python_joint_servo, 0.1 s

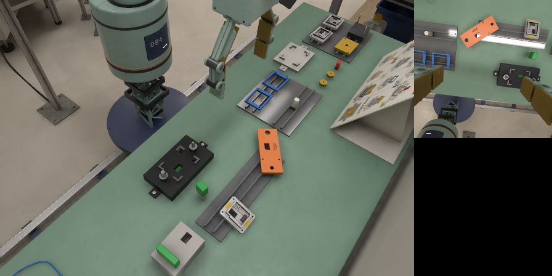R joints 21 23 104 0 52 -20, 681 -247 1168, 0 0 -100, 0 -100 0, 153. Torso joints 150. Camera 971 -724 1676, -37 46 -81, 77 63 1
arm.servo_j([0.360, 0.404, 1.824, -0.005, 0.916, -0.358])
arm.gripper.move(0.153)
torso.move(0.150)

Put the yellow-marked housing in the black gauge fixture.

arm.servo_j([0.369, 0.439, 1.762, -0.013, 0.966, -0.362])
arm.gripper.move(0.113)
